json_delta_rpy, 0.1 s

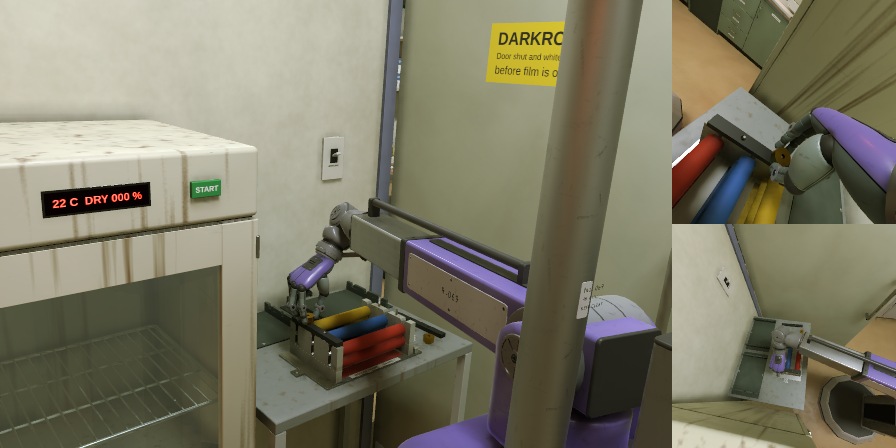R 705 30 112, 0 0 -100, -16 99 0, 19, tips 15 30 121, 23 63 122, 6 64 122, -8 30 75, -17 31 66. Base. Camera -357 568 652, 84 -47 -26, -48 -88 5

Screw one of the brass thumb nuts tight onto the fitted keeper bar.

{"arm": {"position": {"x": 0.7, "y": -0.2, "z": 0.1}, "rotation": {"roll": 0.1, "pitch": 0.4, "yaw": -11.4}, "grip": 0.04, "thumb": {"thumb_x": -0.6, "thumb_y": -1.2, "thumb_z": 0.7}, "index": {"index_x": 0.1, "index_y": 1.5, "index_z": 0.7}, "ring": {"ring_x": 0.0, "ring_y": -0.3, "ring_z": -1.0}, "little": {"little_x": -0.6, "little_y": 0.5, "little_z": -1.4}}}
